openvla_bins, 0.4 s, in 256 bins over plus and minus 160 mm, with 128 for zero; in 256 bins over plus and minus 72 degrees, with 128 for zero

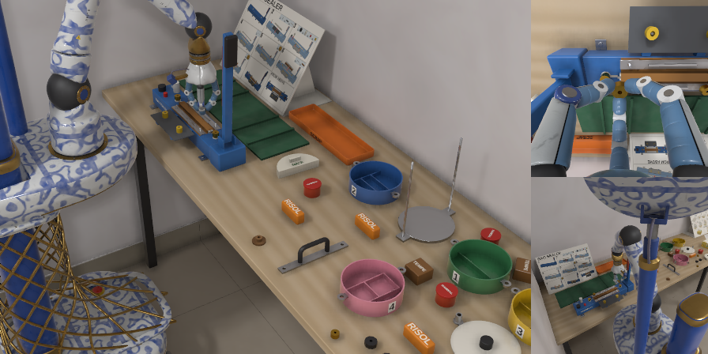R -181 -200 2189, 0 82 57, -2 -57 82, 14, tips 0 -15 146, 13 8 146, -13 8 146. Base. Camera 1245, 0 -82 -58

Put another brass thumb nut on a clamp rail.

148 140 171 128 128 128 1 128 128 128 128 128 128 128 128 128 128 128 128
